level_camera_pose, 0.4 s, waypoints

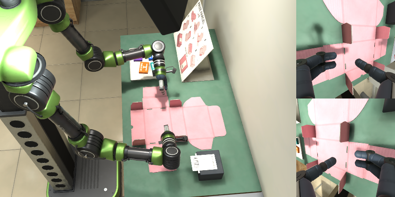R 64 1340 731, 9 87 48, 21 46 -86, 40, tips 0 -29 129, 12 28 131, -12 28 131. L 43 1341 1027, 15 87 -47, -9 -46 -88, 40, tips 0 29 129, 12 -28 131, -12 -28 130. Base. Camera 1434, -3 80 59, 100 3 0
R516835433509587548521546414040t500500500i500500500m500500500 L511835507515587453491454412040t500500500i500500500m500500500 B500500500

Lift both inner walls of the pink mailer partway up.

R505849407500598518533517407040 L496849530502598482481483403040i500499501
